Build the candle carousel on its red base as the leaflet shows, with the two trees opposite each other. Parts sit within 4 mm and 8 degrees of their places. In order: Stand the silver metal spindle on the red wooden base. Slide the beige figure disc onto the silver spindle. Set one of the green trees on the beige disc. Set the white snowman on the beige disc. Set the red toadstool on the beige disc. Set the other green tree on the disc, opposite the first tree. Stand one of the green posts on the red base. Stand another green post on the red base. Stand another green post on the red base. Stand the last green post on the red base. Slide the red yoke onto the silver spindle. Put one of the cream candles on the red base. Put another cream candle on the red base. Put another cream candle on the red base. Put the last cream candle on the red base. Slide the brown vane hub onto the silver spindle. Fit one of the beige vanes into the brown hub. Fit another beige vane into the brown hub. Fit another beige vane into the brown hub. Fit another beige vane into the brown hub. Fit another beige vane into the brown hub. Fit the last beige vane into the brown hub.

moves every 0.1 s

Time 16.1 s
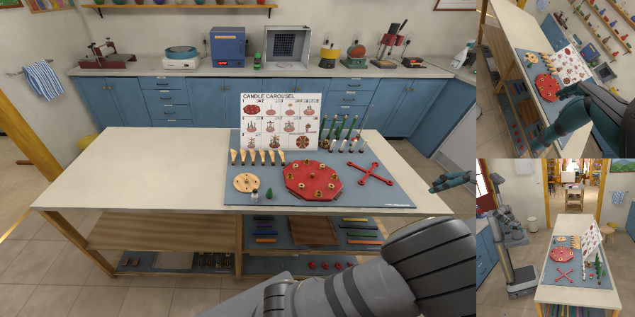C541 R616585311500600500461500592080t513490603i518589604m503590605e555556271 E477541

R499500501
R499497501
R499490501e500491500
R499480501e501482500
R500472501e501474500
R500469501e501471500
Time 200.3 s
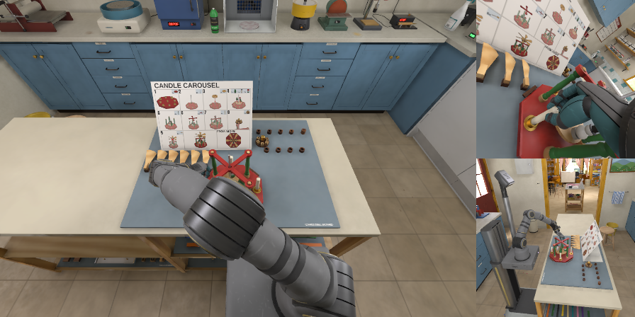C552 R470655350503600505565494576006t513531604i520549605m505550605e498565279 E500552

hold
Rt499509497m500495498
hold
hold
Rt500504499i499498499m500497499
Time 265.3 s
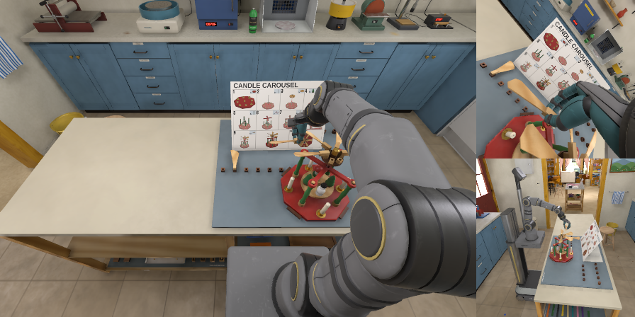C552 R549612359503599486493514599007t512528604i520548605m506549605e542545264 E500552

R521484485502473502500
R522486484502473502500
R523488483502472502500
R524490482502472502500
R525493481502472502500
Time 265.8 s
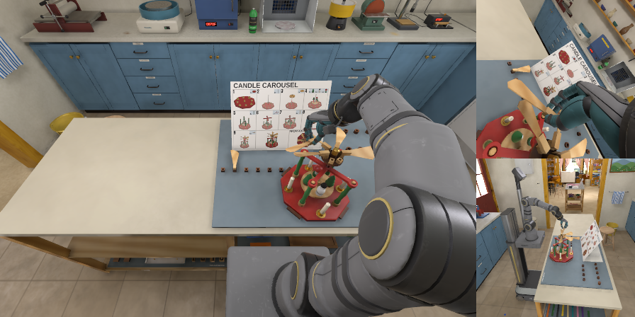C552 R558607352505599491457511590007t512528604i520548605m506549605e543545262 E500552

R525495481502473502500
R526498481502473503500
R525502481502473503500
R524507482502473503500t503513495m499495498
R521514485501475503500
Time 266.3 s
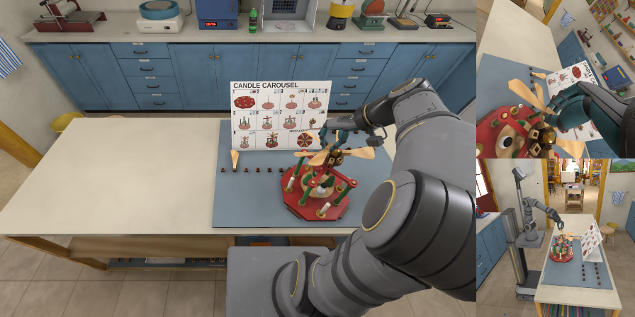C552 R566606346504600495430507571007t512528604i520548605m506549605e545545266 E500552

R516519489501477503500
R510517493500484503500
hold
hold
hold
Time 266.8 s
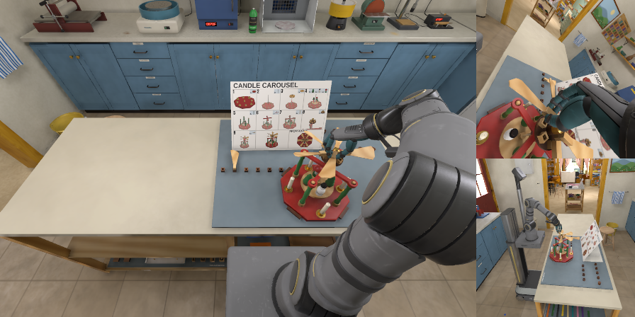C552 R571611342502600497415503552007t513529604i520548605m505549605e548546272 E500552

hold
Rt502512496
hold
hold
hold
R500501501
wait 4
R502502500500498501500
R503505500500497502500
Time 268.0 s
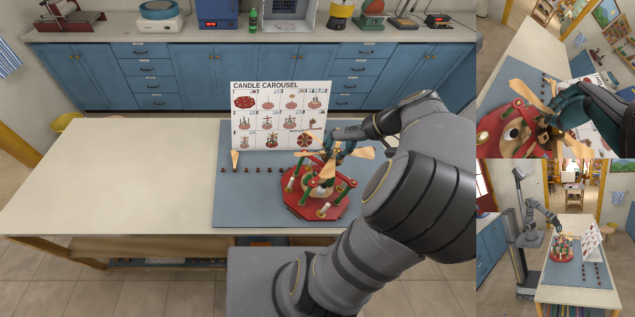C552 R571612342501600497415503552007t513528604i520548605m505549605e548546272 E500552

R503509500
R502510500499499501500
R501511500499501500500
R500510500500502500500
R500507500500502500500
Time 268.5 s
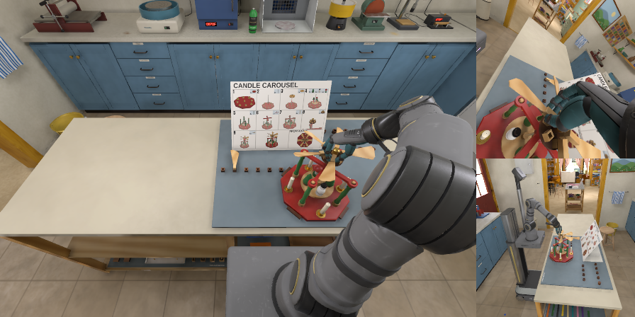C552 R572615342500600496414502551007t513528604i520548605m505549605e549547274 E500552

hold
hold
hold
R500500501t501512496
Rt500509497i499494498m500496499
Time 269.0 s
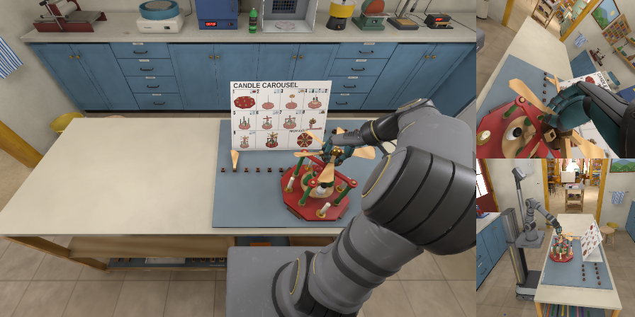C552 R572616341500600496414502552007t513528604i520548605m505549605e549547274 E500552

Rt500503499i500498499m500499499
Rt500499500i500501500m500501500
Rt501499500i500502500
Rt501498500i500502500m500502500
Rt501498500i500502500m500503500
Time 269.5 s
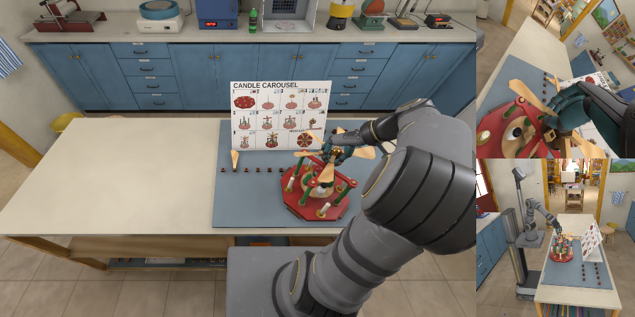C552 R572616342500600496414502552011t513526604i521550605m505550605e549547274 E500552

Rt500497500i500502500
Rt500499500i500504500m500503500
hold
hold
hold
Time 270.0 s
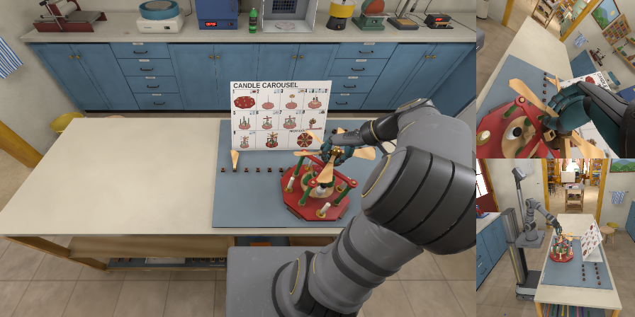C552 R572616342500600496414502552017t513525604i521554605m505554605e549547274 E500552

Rt500500501i499501500
hold
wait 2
R501488500
R500476501t500499500m500501501
R496467502500498500500
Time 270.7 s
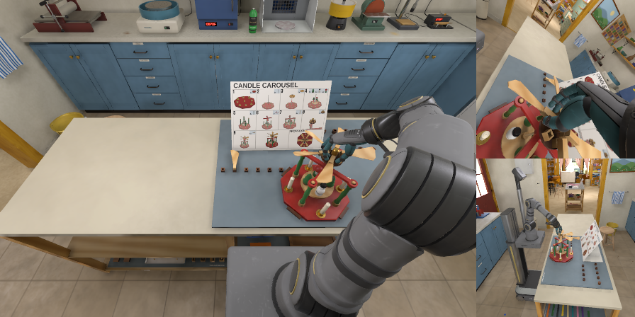C552 R572615342500600496414502552017t513524605i520555605m505554605e549547274 E500552

R489468506500496500500i500501500m500501500
R473477514500493500500
R457489522500491501500t500499500m500501500
R443504528500489501500m500501500
R437516531500488501500
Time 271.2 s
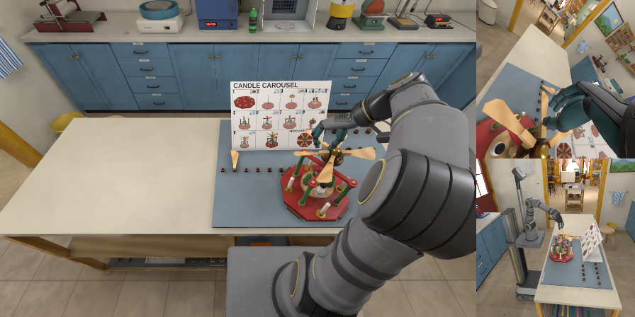C552 R561606347500600496410502544020t513523605i520556605m506556605e547546274 E500552

R436527531500488501500
R437534531500488501500i500501500m500501500
R439539530499488501500
R440541529500488501500
R440543529500488501500
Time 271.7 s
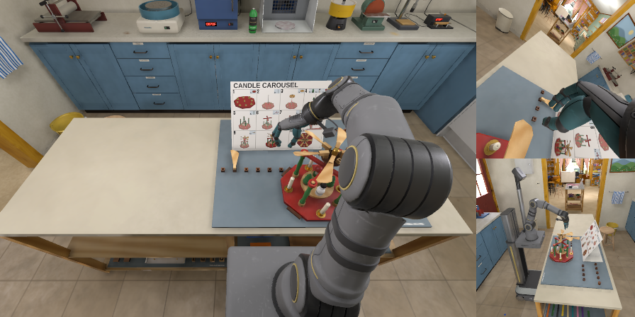C552 R537618359500600495404502529021t513523605i520557605m506557605e545549284 E500552

R441544528500488501500
R444548527500489500500
R447552526501490500500
R450556524501490500500
R452558522501491501500
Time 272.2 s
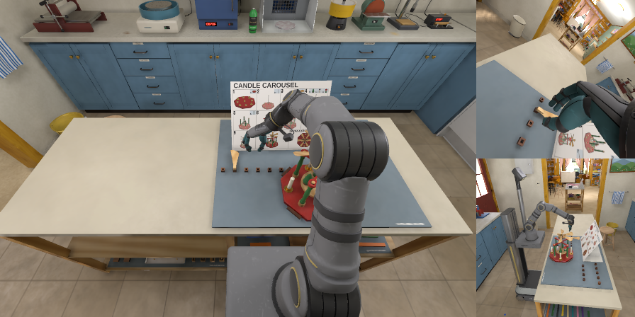C552 R515637369501600495401501514021t513523605i520557605m506557605e541558300 E500552

R455561521501491501500
R459562519501491501500
R467557515501492501500
R476549511501493500500
R487533507
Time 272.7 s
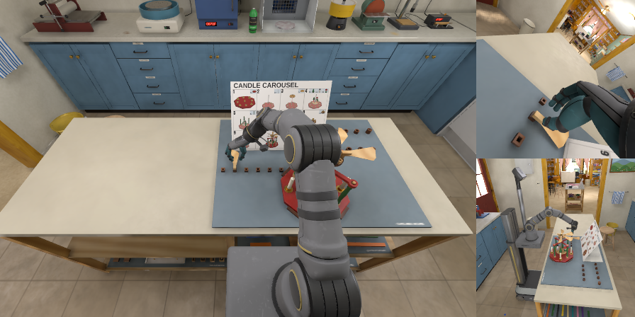C552 R500658376500600494400501503021t513523605i520557605m506557605e537573314 E500552

hold
hold
hold
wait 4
R501499500
hold
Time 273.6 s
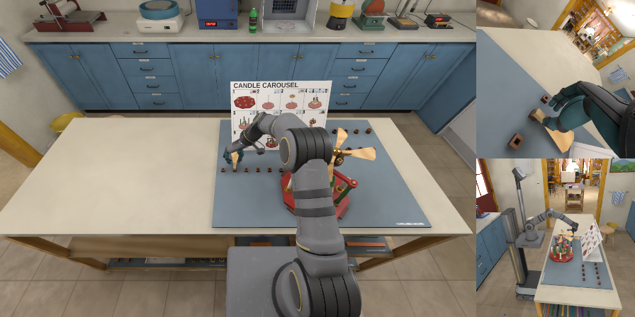C552 R498664377501600495400501500021t513523605i520557605m506557605e536577317 E500552

hold
R501505499500500501500
R502512499t500504500i500497500m500497500
R502517499t500506500i500495500m500495500
R502518499t500506500i500495500m500495500
R501513500t500506500i500494500m500495500
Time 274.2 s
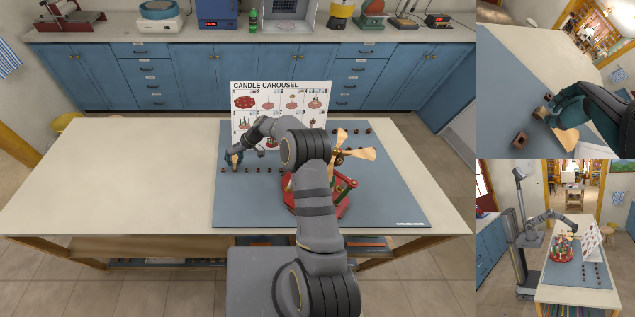C552 R498668377500600495400500500013t513527605i520553606m506553605e536579318 E500552

Rt500506500i500494500m500495500
R500503500t500501500i500494500m500499500
Rt500505498i500498499m500498499
Rt501511496i499497498m499496498
Rt501516494i499495497m499493497
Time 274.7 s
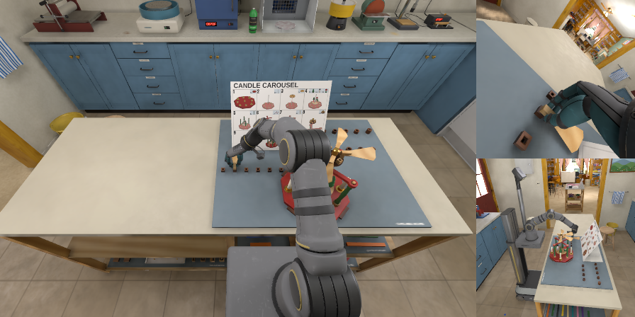C552 R498670377500600495400500500009t513529605i520550606m506551606e536580318 E500552

R501500500
Ri499493498
R501494500t502514495
R500484500
R502471499500503500500
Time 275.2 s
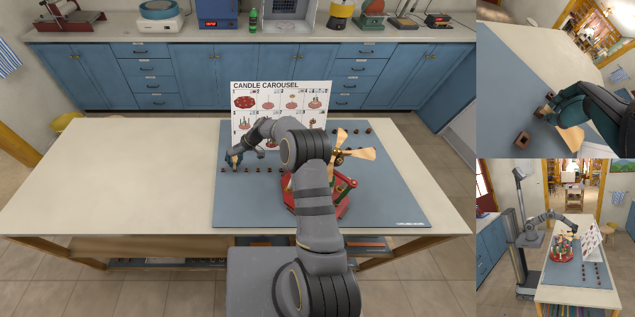C552 R498668377500600495400500500007t513530605i520550606m505551606e536579318 E500552

R506459498500510499500
R511451496500517497500e499460472
R517446494500522497500e499456465
R521445492500525496500
R525445491499526497500
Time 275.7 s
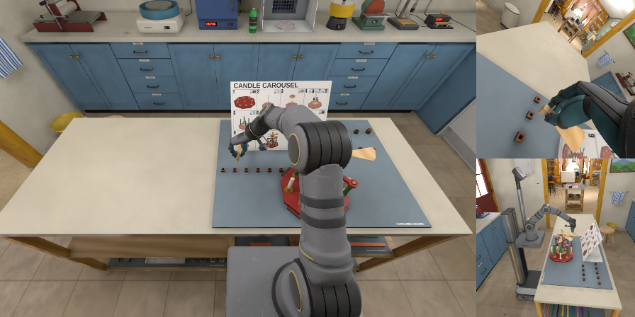C552 R502652375502600496402503521007t513530605i520550606m505551606e537565308 E500552

R527446490499526497500
R529447490498526497500
R530449489498525497500
R530452489498526497500
R531455489499526497500
